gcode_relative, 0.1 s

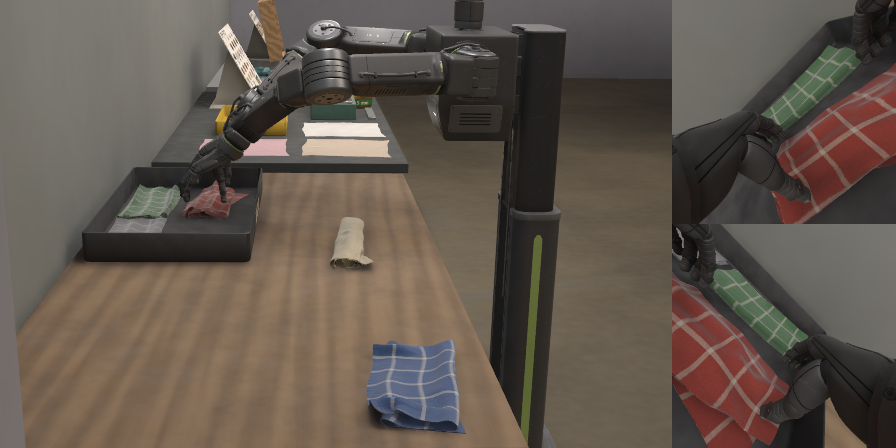R 640 -107 44, 3 0 -100, 100 2 3, 61, tips 13 4 105, 18 77 105, 3 78 105, -11 76 102, -23 76 91. L 640 61 43, 4 0 -100, -100 1 -4, 69, tips 12 2 105, 18 -80 106, 3 -80 105, -11 -77 102, -23 -79 90. Base. Camera 413 2135 570, -3 -96 -27, -100 3 1

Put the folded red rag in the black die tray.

T1 G91 G1 X-2.3 Y0.2 Z1.8 A0.0 B0.0 C0.0 S54.8
T1 M100 (thumb) 0.1 1.6 0.0
T1 M100 (index) 0.0 -1.8 0.0
T1 M100 (middle) 0.0 -1.2 0.5
T1 M100 (ring) 0.0 -2.9 0.0
T1 M100 (little) 0.0 -1.8 0.2
T2 G91 G1 X-2.0 Y-0.1 Z1.3 A0.2 B0.4 C0.0 S66.1
T2 M100 (thumb) -0.1 5.2 -1.2
T2 M100 (middle) 0.0 1.6 -0.3
